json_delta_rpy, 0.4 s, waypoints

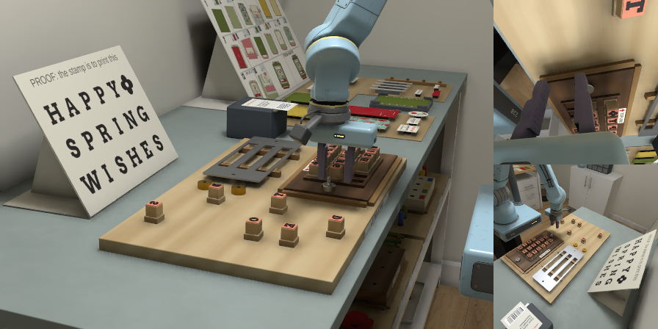R 419 123 904, 0 0 -100, 100 0 0, 32. Camera 135 1246 1287, 34 -89 -31, -93 -36 2

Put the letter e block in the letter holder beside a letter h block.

{"arm": {"position": {"x": 18.8, "y": 159.9, "z": -6.6}, "rotation": {"roll": 0.2, "pitch": 0.0, "yaw": 0.1}}}
